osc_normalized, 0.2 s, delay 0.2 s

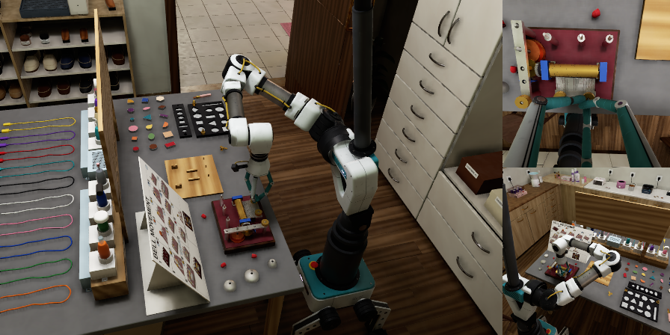R 390 -69 73, 0 1 -100, -47 -88 -1, 7, tips 0 -8 195, -10 -5 189, -9 6 196. Base. Camera 758 982 1228, -23 -71 -67, -96 26 6

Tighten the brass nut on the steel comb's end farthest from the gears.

[0.000, 0.000, 0.000, 0.000, 0.000, 0.000, 1.00, 0.000, 0.000, 0.000, 0.000, 0.000, 0.000, 0.000, 0.000, 0.000, 0.000, -0.002, 0.000]
